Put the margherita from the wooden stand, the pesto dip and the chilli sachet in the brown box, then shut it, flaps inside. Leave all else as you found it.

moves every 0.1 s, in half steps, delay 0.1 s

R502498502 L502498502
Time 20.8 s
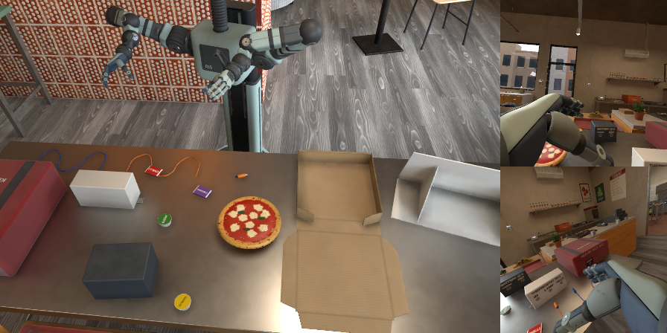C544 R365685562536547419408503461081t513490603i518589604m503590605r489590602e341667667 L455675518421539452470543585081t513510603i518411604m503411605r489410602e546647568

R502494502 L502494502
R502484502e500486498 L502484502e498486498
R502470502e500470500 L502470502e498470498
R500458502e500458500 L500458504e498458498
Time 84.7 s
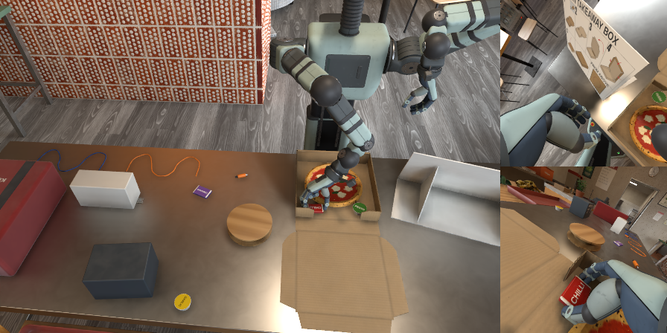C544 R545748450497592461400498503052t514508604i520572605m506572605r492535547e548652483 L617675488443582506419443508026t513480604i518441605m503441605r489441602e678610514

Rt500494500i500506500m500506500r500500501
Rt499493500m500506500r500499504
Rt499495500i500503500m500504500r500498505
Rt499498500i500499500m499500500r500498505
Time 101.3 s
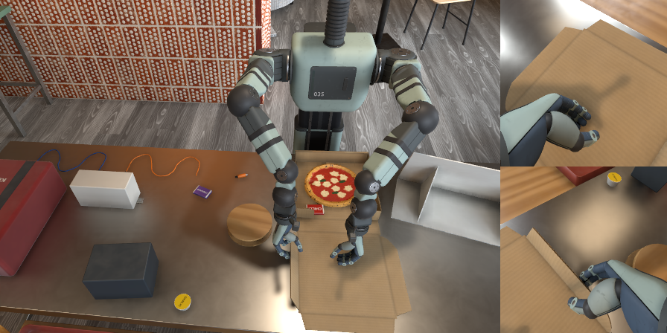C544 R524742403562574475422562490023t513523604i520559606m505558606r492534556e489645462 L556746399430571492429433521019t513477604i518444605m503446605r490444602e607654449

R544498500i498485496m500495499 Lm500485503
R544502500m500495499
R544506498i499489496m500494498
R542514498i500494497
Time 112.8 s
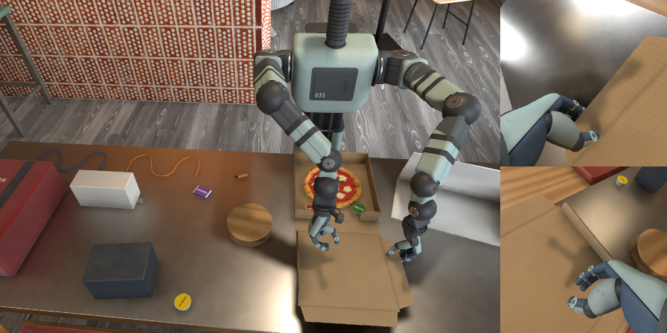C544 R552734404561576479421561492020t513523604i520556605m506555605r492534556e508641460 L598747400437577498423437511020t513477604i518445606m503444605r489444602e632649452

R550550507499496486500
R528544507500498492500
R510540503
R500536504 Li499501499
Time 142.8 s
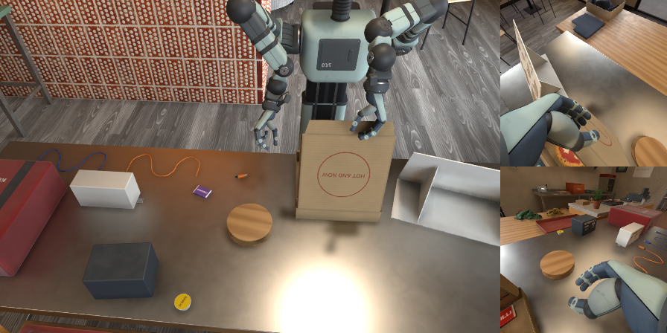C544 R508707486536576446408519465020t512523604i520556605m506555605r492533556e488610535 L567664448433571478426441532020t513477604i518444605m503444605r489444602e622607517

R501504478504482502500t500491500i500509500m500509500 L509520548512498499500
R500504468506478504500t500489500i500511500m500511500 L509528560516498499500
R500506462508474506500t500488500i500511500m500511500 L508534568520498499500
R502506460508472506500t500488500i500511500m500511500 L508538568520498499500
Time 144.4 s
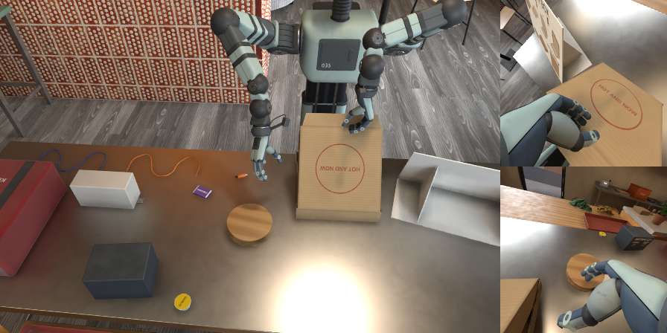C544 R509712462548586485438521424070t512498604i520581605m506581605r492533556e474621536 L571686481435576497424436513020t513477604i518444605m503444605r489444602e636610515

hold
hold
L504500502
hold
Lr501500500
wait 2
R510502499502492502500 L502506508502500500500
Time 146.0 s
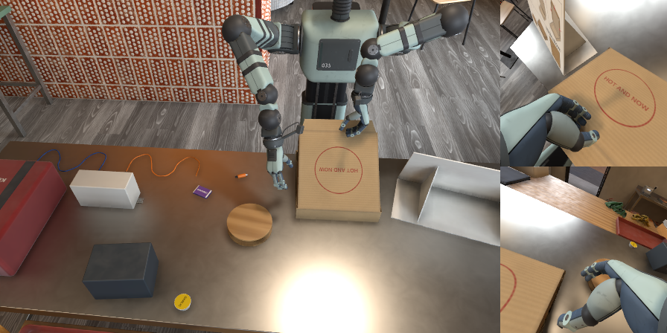C544 R522718458543589513469528409070t512498604i520581605m506581605r492533556e484623527 L572700492436576499424436512020t513477604i518444605m503444605r490444602e637615511

R579512488508474506500 L504556536e495534476
R582512490506476504500 L504558532502500502500
R582514490506478504500 L503560528504500502500
R579514488506478504500 L503560522506500500500
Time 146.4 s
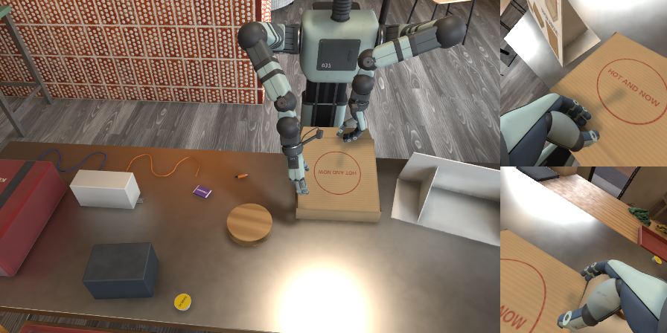C544 R538720456536590525485532407070t512498604i520581605m506581605r492533556e496626519 L572712499435576499424436512020t513477604i518444605m503444605r490444602e636621507

R581512488508478504500 L503562520
R582512490508476504500 L501560516506500500500
R580512490506476504500 L501556512506502500500
R576514490504478504500 L500548508506500500500
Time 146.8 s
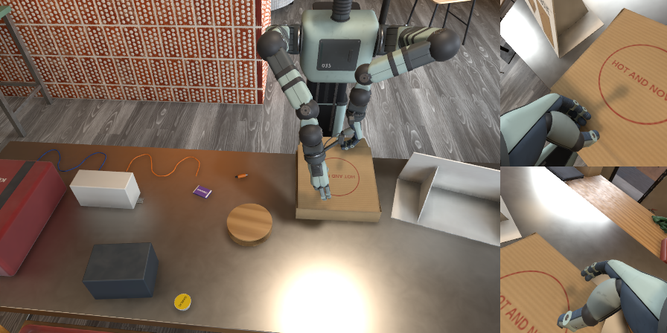C544 R554724453529589536500538407070t512498604i520581605m506581605r492533556e510630513 L573725502436576503424436509020t513477604i518444605m503445605r490444602e633629503

R568518490504482504500 L500538506506500500500
R546526496504488502500 L500522504m500499500
R522530501502492500500 L500510504
R506532506
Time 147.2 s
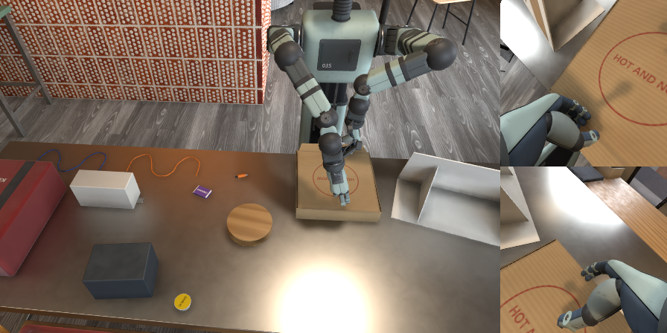C544 R566729451522588542510541409070t512498604i520581605m506581605r492533556e523639509 L573732503436576505424435507020t513477604i518444605m503445605r490444602e631635500

R500528508
R498518508 Lm501499501
R499518512
Rm498503501 L500500500m500501500
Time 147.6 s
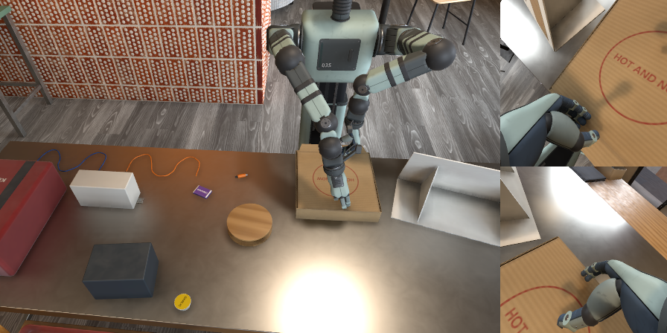C544 R566732451522589541511539409069t512498604i520581605m507579604r492533556e524641508 L573732504436576505424436507020t513477604i518444605m504444605r490444602e631635500

hold
Rm498504502
Rm498505502
hold
Rm498506502
Rm498507502
L498498500
Rm498508502
hold
Rm497509502
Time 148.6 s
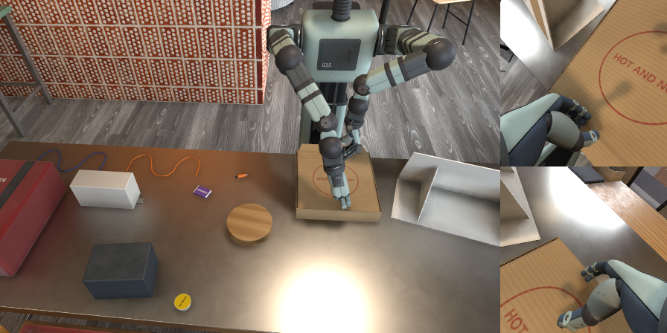C544 R567732451522589540511538408069t512498604i520581605m506578605r492533556e523641508 L573732503436576505424436507020t513477604i518444605m503445605r490444602e631635500

Rm497510502
L498496502t500504500i500497500m500496500r500497500
Rm498511502 L498490506498500498500t500507500i500493500m500492500r500493500
R497518512 L497478514494500496500t500510500i500490500m500489500r500490500
Rm498512501 L493468522490500497500t500512500i500489500m500489500r500489500
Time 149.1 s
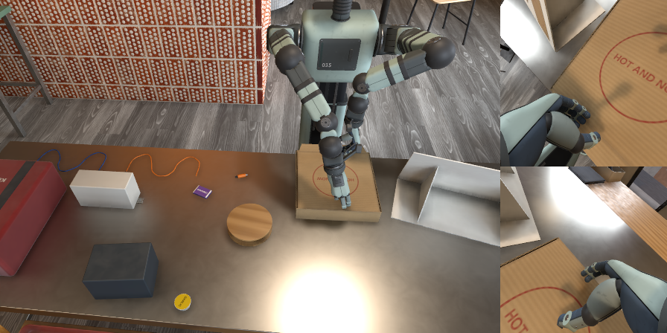C544 R567731451522589539511538408069t512498604i520581605m505578606r492533556e523641509 L573731504436577504423436508029t513481604i518440605m503440605r490439602e630634501

L487470529488500497500t500512500i500489500m500489500r500489500e472480507
Rm498513500 L482482535486500495500t500512500i500489500m500489500r500489500
L476494539484498495500t500512500i500488500m500488500r500488500
Rm498513500 L472504542484498495500
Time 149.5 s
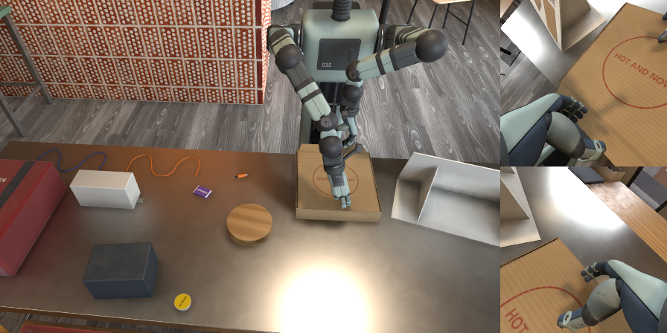C544 R567731451522589539511538408069t512498604i520581605m505579606r492533556e523640509 L570726510439579497421440514056t513495605i518426605m503426605r490426602e624630502

L472510540486500497500
Rm498514499 L476510533486500497500
L483506525490500499500
L491502513494498498500
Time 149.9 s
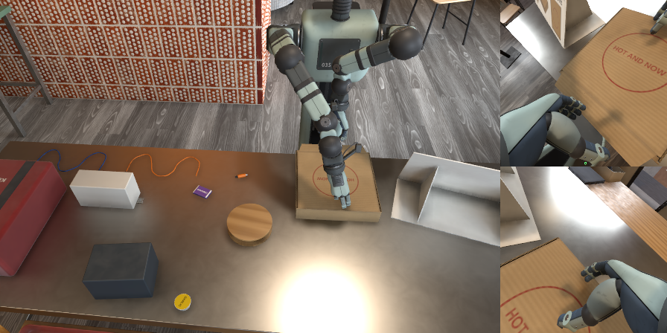C544 R567731451522589539511538408070t512498604i520581605m505579606r492533556e523641509 L565727518441580488420444520070t513502604i518419605m503419605r489419602e607629505

Rm498514499
L500500500500500500500
hold
hold
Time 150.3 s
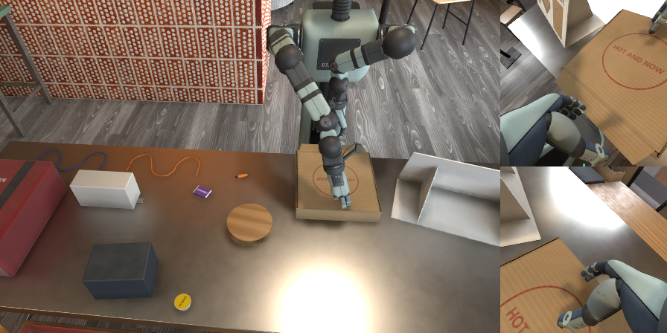C544 R567731452522589540511538408070t512498604i520581605m505580605r492533556e523641509 L564727519441580486420444520070t513502604i518419605m503419605r489419602e603629507

Rm498515500
hold
L502502498
hold
hold
Rm498516499
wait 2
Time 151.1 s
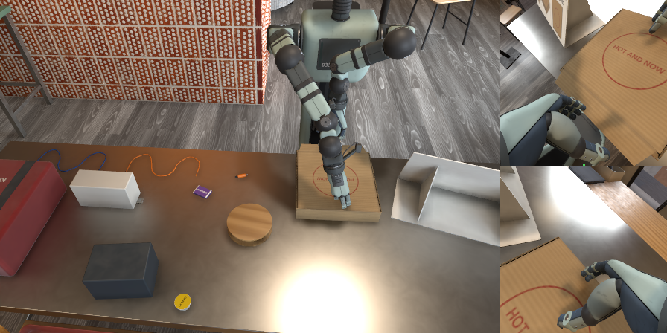C544 R567731452522589540511538408070t512498604i520581605m505580605r492533556e523641509 L564728519441580487420444520070t513502604i518419605m503419605r489419602e603629507

L500506500
Rm498516500 L500512500
L500520500
R498520508 L500526500
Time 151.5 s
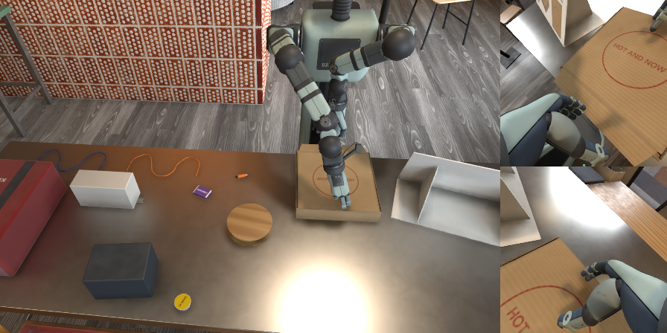C544 R567731452522589539511538408070t512498604i520581605m505580605r492533556e523641509 L564730519441580486420444520070t513502604i518420605m503419605r489419602e602631506

L500528500
L498530502
L496534506
L496536506i498495499
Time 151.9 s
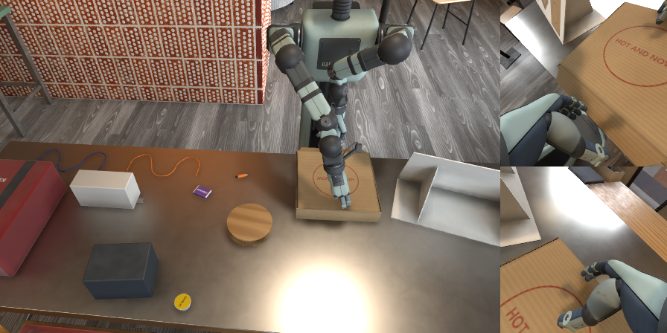C544 R567731452522589539511538408070t512498604i520581605m505580605r492533556e523641508 L564734519442580486419445521067t513502604i519425606m503419605r489419602e601634506

L496534500i498491499
L496528492i498488499
Rm498516499 L499512482i500492499
R499522512 L501496476i501496499
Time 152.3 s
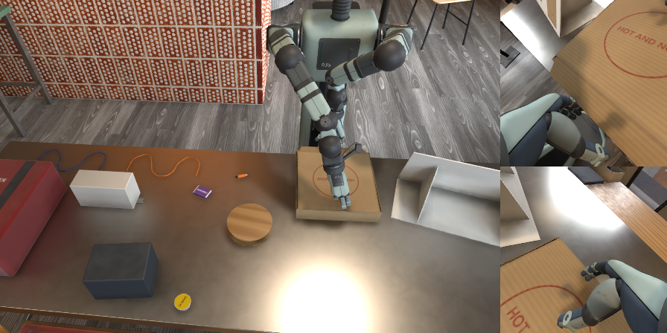C544 R566731451522589539511538408070t512498604i520581605m505581605r492533556e524641508 L564739519442580487419445520071t513502604i515418605m503419605r490419602e598639505

L501486472i502498499
L499482472i503500500
R499524510510500501500m497509500 L499476476i503501500
R499526512m497505501 L499472480i504502501
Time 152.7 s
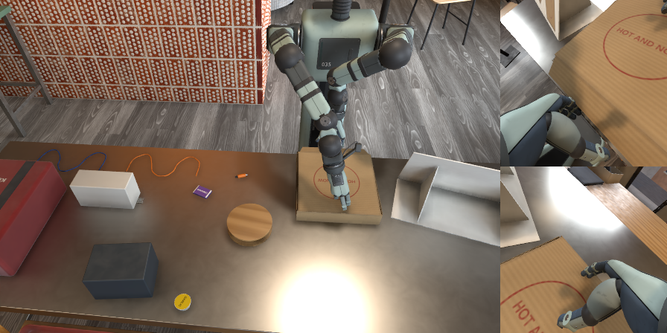C544 R566731451522590538510537407075t512498604i520581605m506590604r492533556e523640509 L564737516441580487419444519072t513502604i513415604m503419605r490419602e601637504

Rm497502502 L499470482i505503501e518480501
Rm497500502 L499470482i506503501e518482501
Rm497497503 L499474480i506503501
Rm497494503 L499478474i506503501
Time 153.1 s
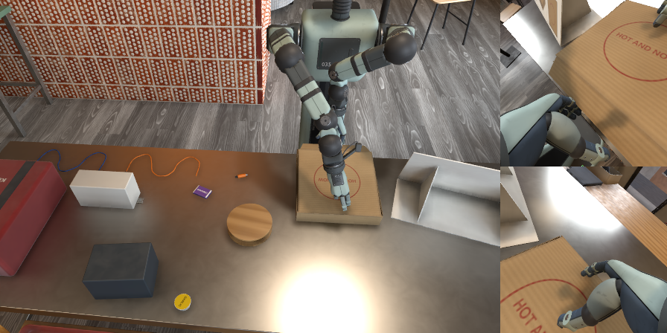C544 R566730451522590537510536407076t512498604i520581605m506592603r492533556e523640509 L564731515441580487419444518071t513502604i514418605m503419605r490419602e604633505

R501526518m497492504 L498486468i506503501
Rm497489504 L498492462i507502501
Rm497485504 L498496464i507502501
R501528520m497481504 L496498470i507502501
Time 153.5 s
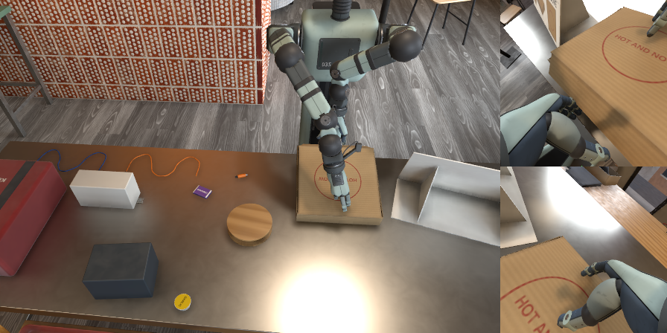C544 R566730450522591536510535407077t512498604i520581605m506594604r492533556e523640509 L563729510441580486419444518070t513502604i516420605m503419605r490419602e607631505

Rm497481503 L497498482i506502500
Rm497482503 Li507501500
Rm497481502 Li508501500
Rm498481502
